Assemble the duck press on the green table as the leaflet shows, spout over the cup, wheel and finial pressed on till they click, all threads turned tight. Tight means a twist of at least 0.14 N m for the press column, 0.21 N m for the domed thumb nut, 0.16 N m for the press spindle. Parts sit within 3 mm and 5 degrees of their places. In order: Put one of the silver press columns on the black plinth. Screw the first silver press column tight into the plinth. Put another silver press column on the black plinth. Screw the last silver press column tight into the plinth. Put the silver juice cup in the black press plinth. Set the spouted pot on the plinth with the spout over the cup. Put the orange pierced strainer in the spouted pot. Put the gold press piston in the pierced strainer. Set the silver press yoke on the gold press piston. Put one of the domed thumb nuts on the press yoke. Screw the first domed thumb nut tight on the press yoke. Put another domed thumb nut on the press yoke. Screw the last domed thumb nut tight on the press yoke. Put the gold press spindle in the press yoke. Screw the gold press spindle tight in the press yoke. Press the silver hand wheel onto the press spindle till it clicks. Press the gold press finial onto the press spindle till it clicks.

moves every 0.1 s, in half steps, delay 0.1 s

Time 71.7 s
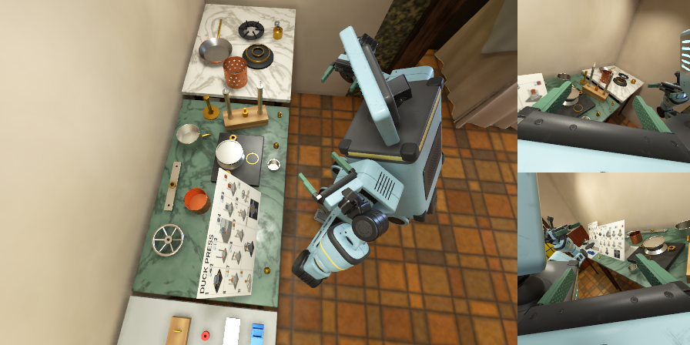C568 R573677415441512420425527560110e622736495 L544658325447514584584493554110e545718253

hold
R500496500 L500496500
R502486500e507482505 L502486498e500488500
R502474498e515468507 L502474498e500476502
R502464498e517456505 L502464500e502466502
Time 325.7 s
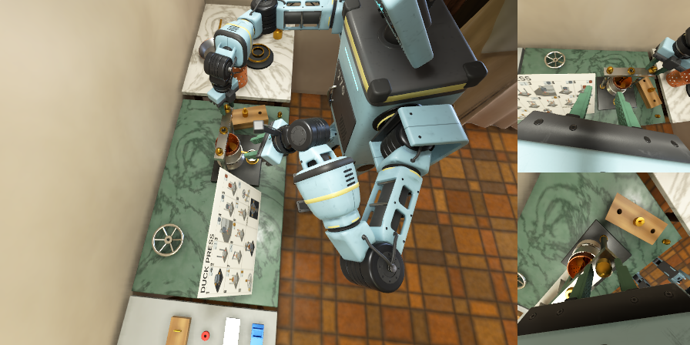C568 R469693399500600501554499584039e505643466 L493651333437574522533500594042e561633255

R500500500500386500500
R500500500500386500500
R500500500500386500500
R500500500500386500500
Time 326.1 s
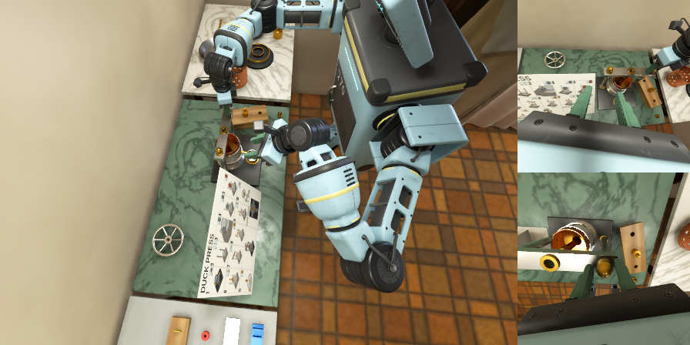C568 R469693399500600501461499592039e505642466 L493651333437574522533500594042e561633255

R500500500500386500500
R500500500500386500500
R500500500500386500500
R500500500500384500500
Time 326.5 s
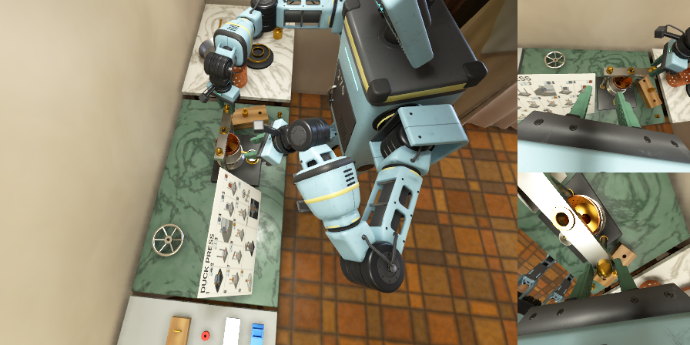C568 R469693399500600501405500530039e505641466 L493651333437574522533500594042e561633255

R500500500500384500500
R500500500500386500500
R500500500500386500500
R500500500500386500500
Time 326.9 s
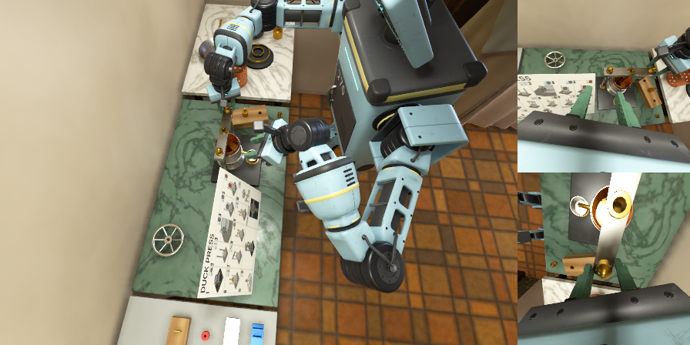C568 R469693399500600500416500446039e505641467 L493651333437574522533500594042e561633255

R500500500500386500500
R500500500502386500500
R500500500502386500500
R500500500500386498500
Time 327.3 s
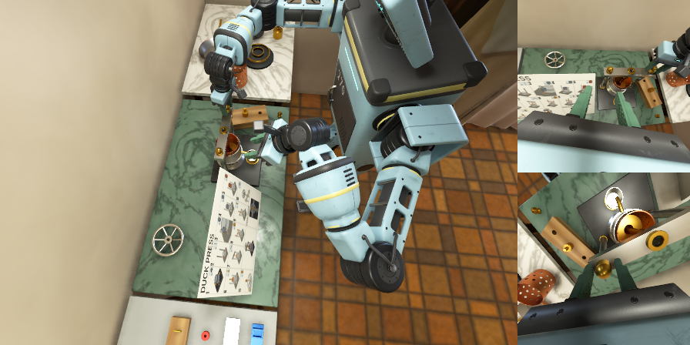C568 R469693399499600501486501401039e505640467 L493651333437574522533500594042e561633255

R500500500500386498500
R500500500500386500500
R500500500500394500497
R500500500500434500500
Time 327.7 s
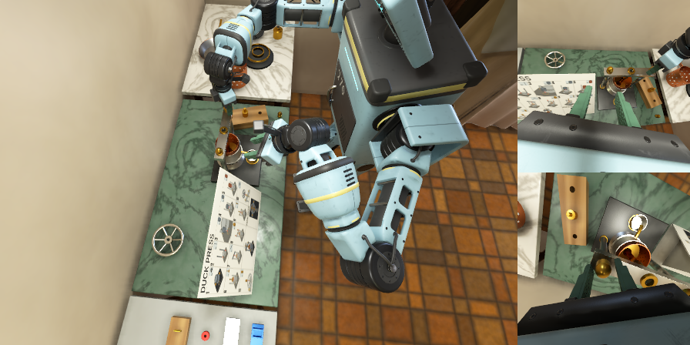C568 R469693399500600500566500425039e505640467 L493651333437574522533500594042e561633255

R500500500500476500497
hold
R500500500500502500497
hold
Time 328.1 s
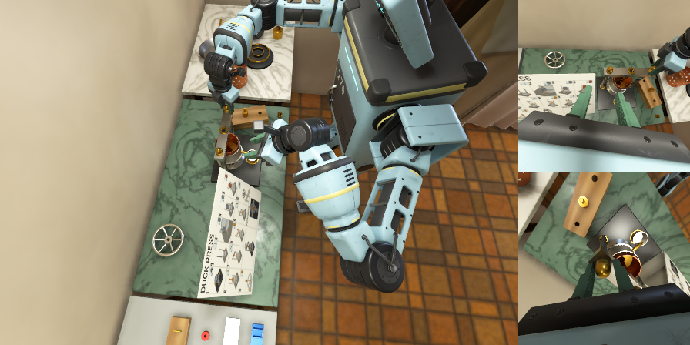C568 R469693399500600500580500440033e505640467 L493651333437574522533500594042e561633255

R500500500500500500497
hold
R502500500500500500497
hold
R502500498500508500497
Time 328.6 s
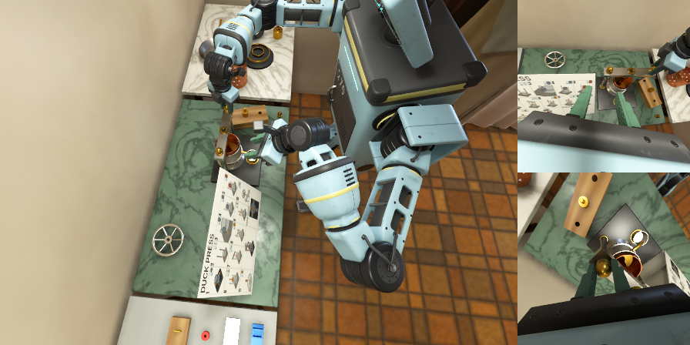C568 R468693399500600500579500439027e505639467 L493651333437574522533500594042e561633255

R502500498500548500500
R502500498500590500500e500494498
R502500498500608500500
R502500498500612500500
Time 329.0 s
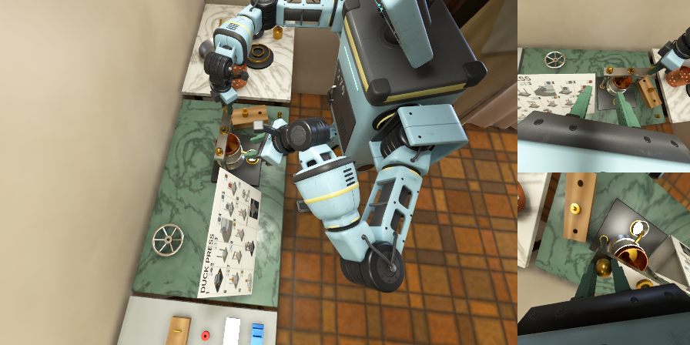C568 R468693399500600501554501416027e505639467 L493651333437574522533500594042e561633255

R502500498500614500500
R502500498500616500500
R502500498500614500500
R500500498500614500500
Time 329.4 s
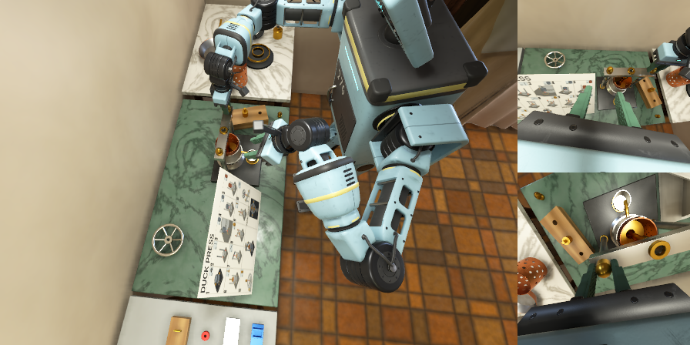C568 R468693399500600501472501404027e505639467 L493651333437574522533500594042e561633255

R500500498500614500497
R500500500500614500497
R500500500500612502500
R500500500500612502500
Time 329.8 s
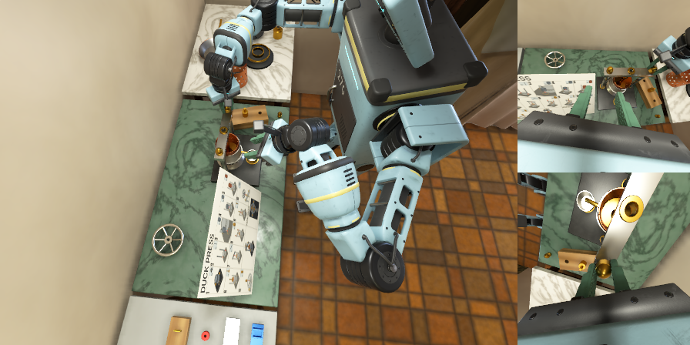C568 R469693399500600501409501458026e505640466 L493651333437574522533500594042e561633255

R500500500498612500500
R500500500498612500500
R502500500500612500500
R502500500500612500500
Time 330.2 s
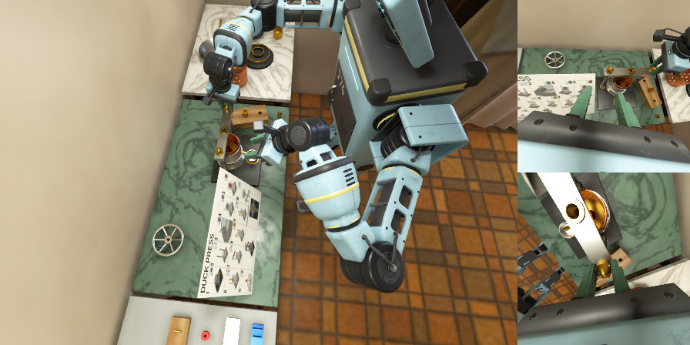C568 R468693399500600500409500541026e505641466 L493651333437574522533500594042e561633255

R502500500500612500500
R502500500500614500500
R502500498500614500500
R502500498500612500500
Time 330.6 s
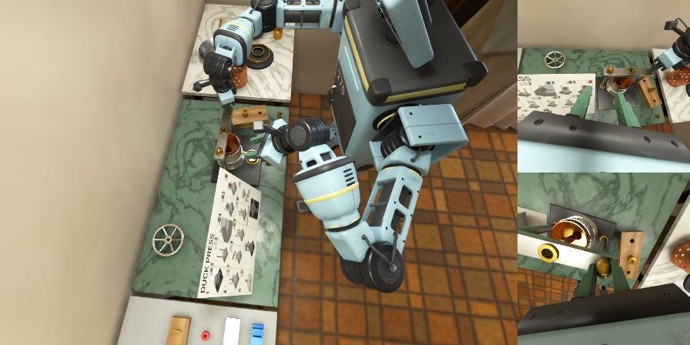C568 R468693399500600501471499596026e505642466 L493651333437574522533500594042e561633255

R502500498500612500500
R502500498500612500500
R502500498500612500500
R502500498500612500500
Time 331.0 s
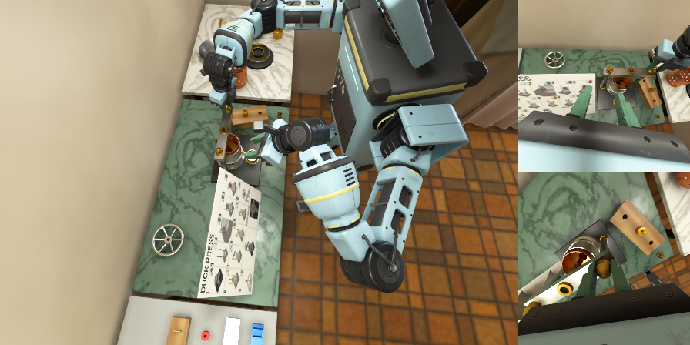C568 R468693399500600501562500579026e505644466 L493651333437574522533500594042e561633255

R503500496500612500500
R503500496500614500500
R501500496500610500500
R501500496500578500500
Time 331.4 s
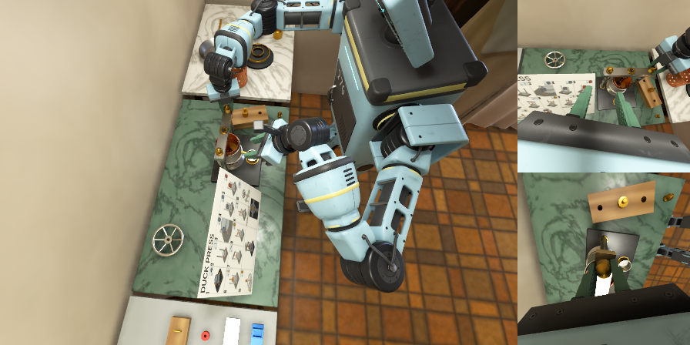C568 R468693399500600501600500505026e505645466 L493651333437574522533500594042e561633255

R501500496500534500500
hold
hold
R500500500500500500500
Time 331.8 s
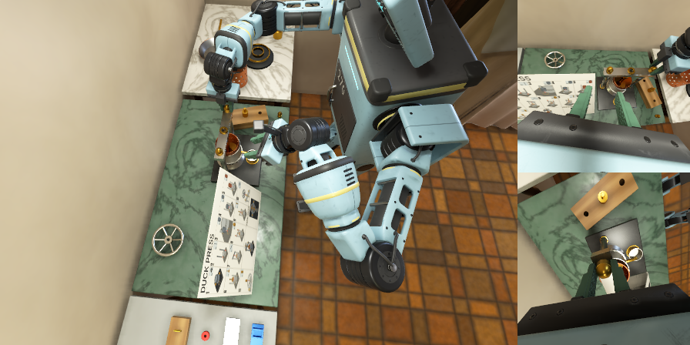C568 R469693399500600501598500479026e505645466 L493651333437574522533500594042e561633255

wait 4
R500500498500500500513
hold
hold
hold
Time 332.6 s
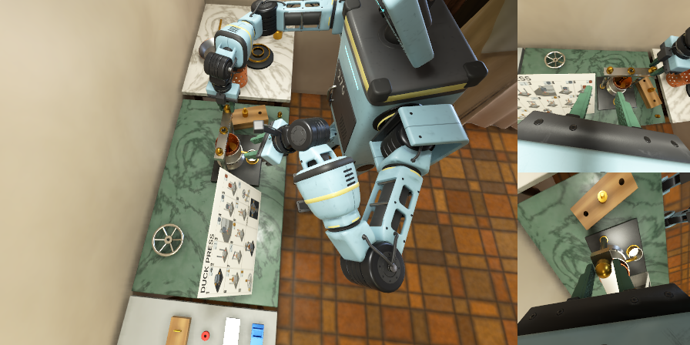C568 R469693399500600501598500479039e505645466 L493651333437574522533500594042e561633255

R500500500500474500500
R500500500500434500500
R500500500500406500500
R500500500500394500500
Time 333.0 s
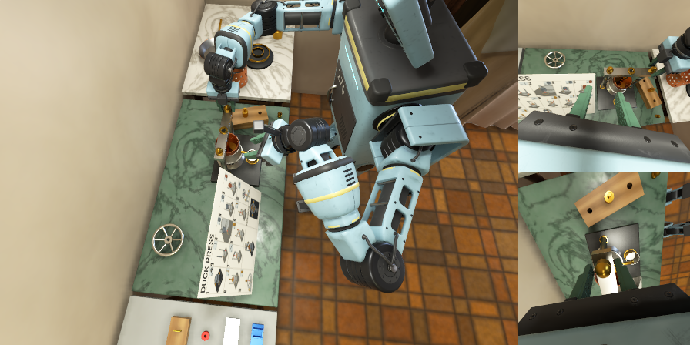C568 R469694399500600501600500503039e505645466 L493651333437574522533500594042e561633255

R500500500500388500500
R500500500500388500500
R500500500500386500500
R500500500500386500500
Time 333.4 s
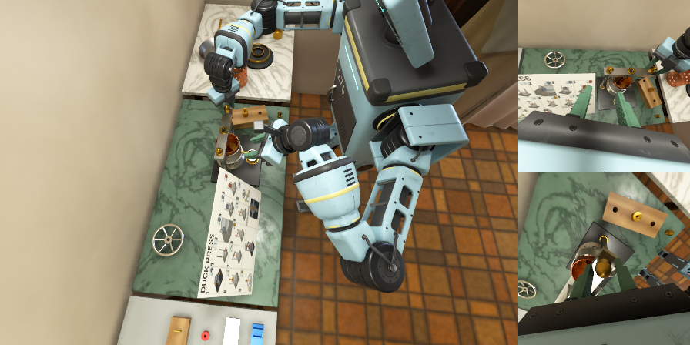C568 R469693399500600501557499582039e505643466 L493651333437574522533500594042e561633255

R500500500500388500500
R500500500500388500500
R500500500500388500500
R500500500500388500500
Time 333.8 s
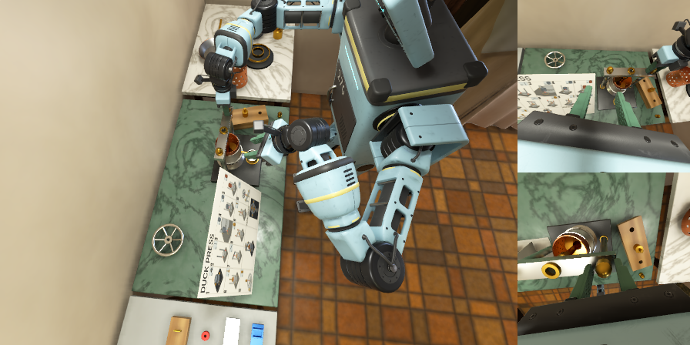C568 R469694399500600501486499599039e505643466 L493651333437574522533500594042e561633255

R500500500500388500500
R500500500500388500500
R500500500500388500500
R500500500500388500500
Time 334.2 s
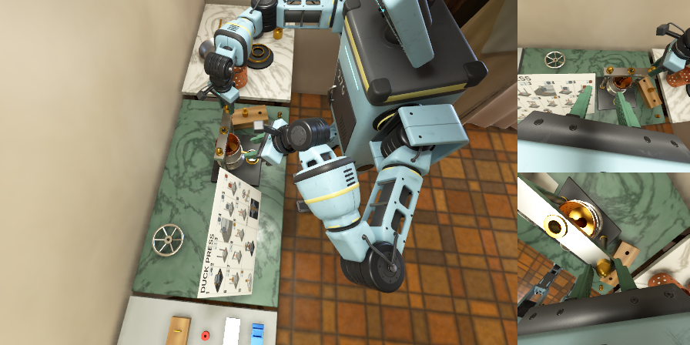C568 R469694399500600500411499546039e505642467 L493651333437574522533500594042e561633255

R500500500500388500500
R500500500502386500500
R500500500502388500500
R500500500500388498500
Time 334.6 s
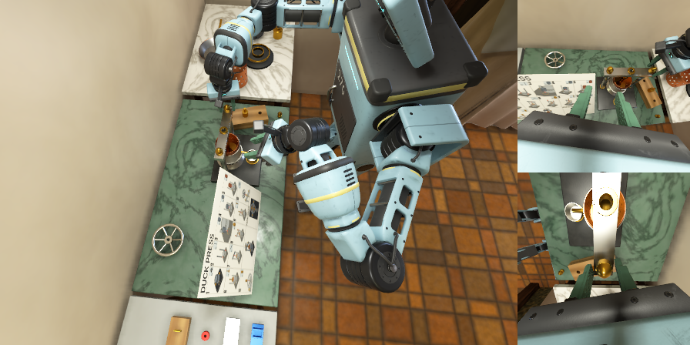C568 R469694399500600501404500473039e505641467 L493651333437574522533500594042e561633255

R500500500500386498500
R500500500500388500500
R500500498500388500500
R500500500500388500500
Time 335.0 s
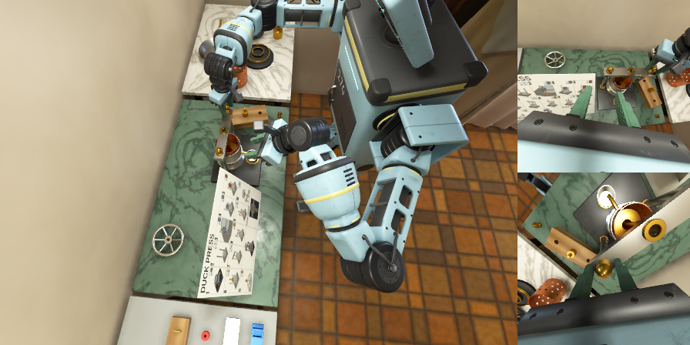C568 R469694399500600501466501406039e505640467 L493651333437574522533500594042e561633255

R500500500500386500500
R500500500500388500500
R500500500500388498500
R500500500502396498497
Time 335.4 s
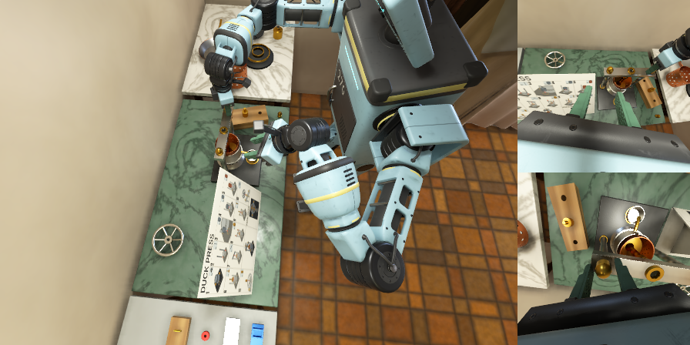C568 R469694399500600500549500413039e505640467 L493651333437574522533500594042e561633255

R500500500500434500500
R500500500500478500497
hold
R500500500500500500497
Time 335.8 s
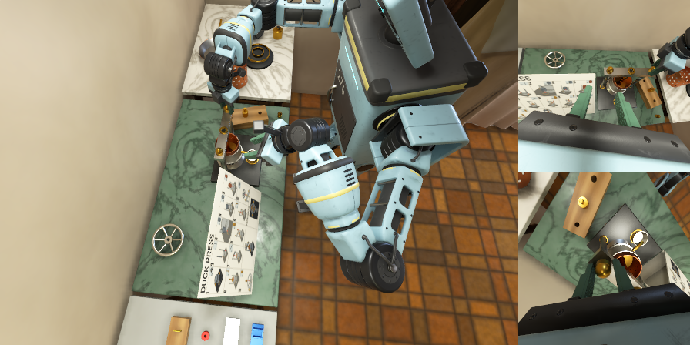C568 R469693399500600501579500439032e505640467 L493651333437574522533500594042e561633255

hold
R500500500500500500497
hold
R502500498500500500497
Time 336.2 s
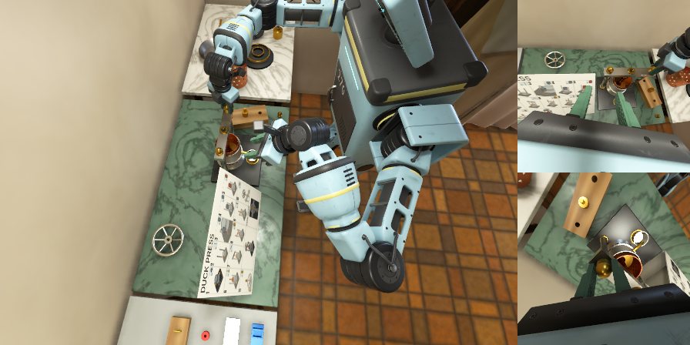C568 R468693399500600501579500439028e505639467 L493651333437574522533500594042e561633255

hold
R500500500500508500500
R500500500500548500500
R502500498500590500500
R502500498500608500500
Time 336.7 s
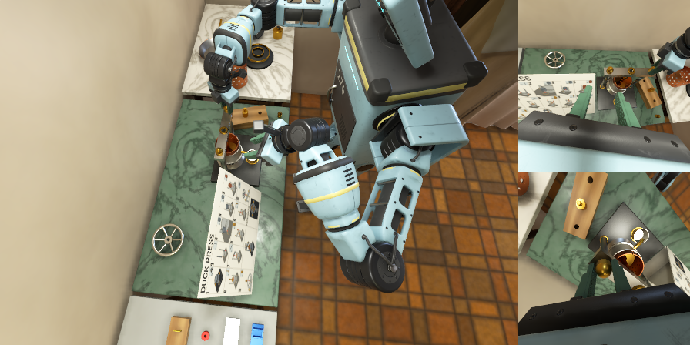C568 R468693399500600501569501428027e505640467 L493651333437574522533500594042e561633255

R502500498500612500500
R502500500500612502500
R500500500500612500500
R500500500500612500500
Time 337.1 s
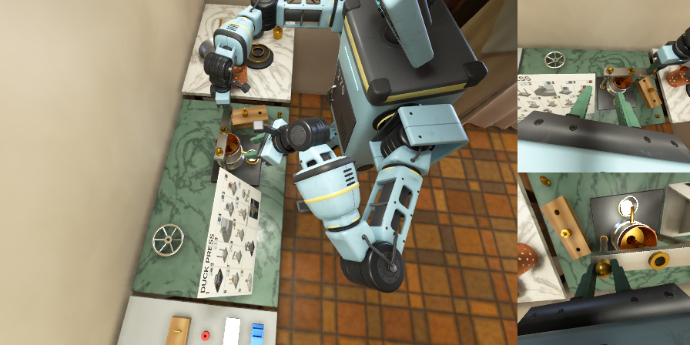C568 R469694399500600501482501402027e505641467 L493651333437574522533500594042e561633255

R502500498500614500500e500496500
R502500500500594500500
R502500500500562500500
R502500500500544500500
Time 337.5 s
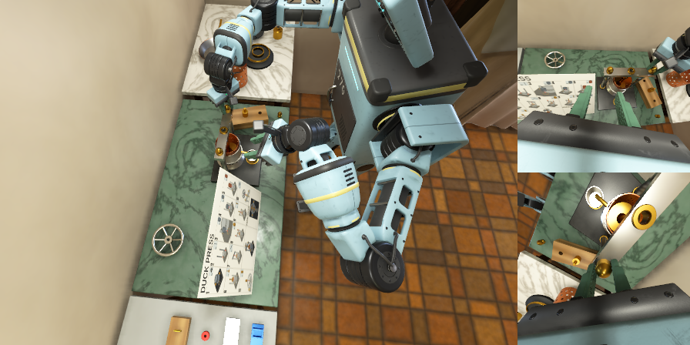C568 R469694399500600501420500440027e505640467 L493651333437574522533500594042e561633255

R500500500500538500500
R500500500500538500500
R502500500500538500500
R502500500500552500500
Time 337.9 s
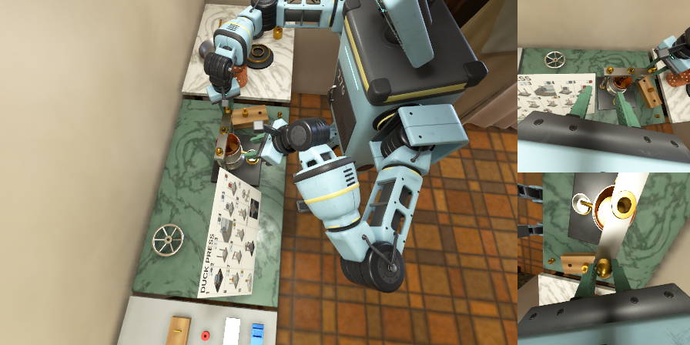C568 R468694399500600501407500463027e505640466 L493651333437574522533500594042e561633255

R502500500500580500500
R502500500500592500500
R500500500500570500500
R500500500500548500500
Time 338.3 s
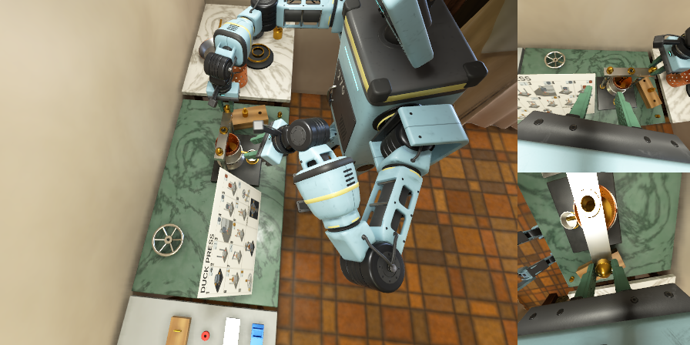C568 R468694399500600501402500522027e505641466 L493651333437574522533500594042e561633255

R502500500500540500500
R502500500500538500500
R502500500500538500500
R502500500500544500500
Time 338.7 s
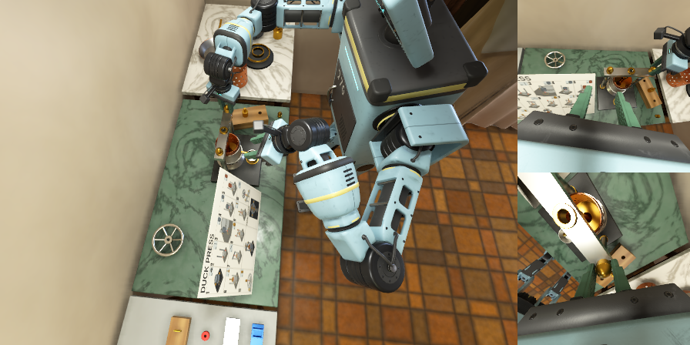C568 R468694399500600501412500547027e505641466 L493651333437574522533500594042e561633255

R502500500500570500500
R502500500500594500500
R502500500500580500500
R502500500500552500500
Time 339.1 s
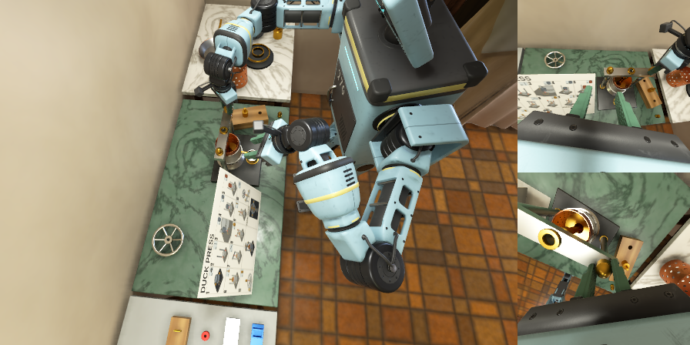C568 R468694399500600501447500585027e505642467 L493651333437574522533500594042e561633255

R502500500500540500500
R502500500500538500500
R502500500500538500500
R502500500500540500500
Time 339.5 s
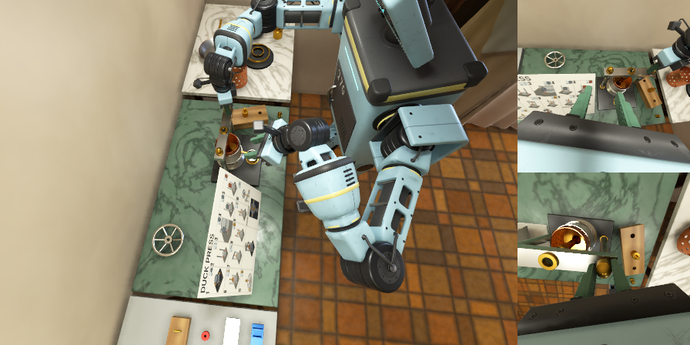C568 R468694399500600500483500599027e505643467 L493651333437574522533500594042e561633255

R502500500500562500500
R502500500500592500500
R502500500500608500500
R502500498500612500500
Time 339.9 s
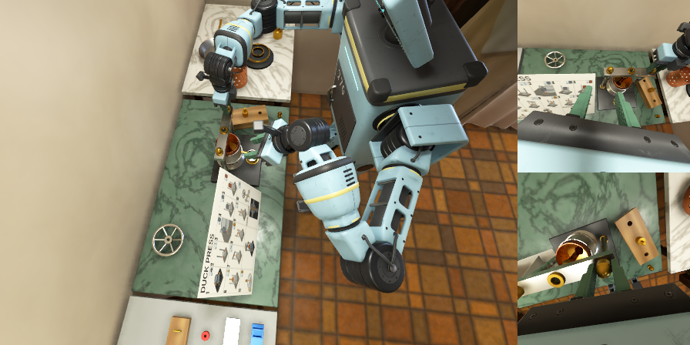C568 R468694399500600500538500592027e505644467 L493651332437574522533500594042e561633255

R502500498500614500500
R502500500500614500500
R502500500500612500500
R500500500500612500500
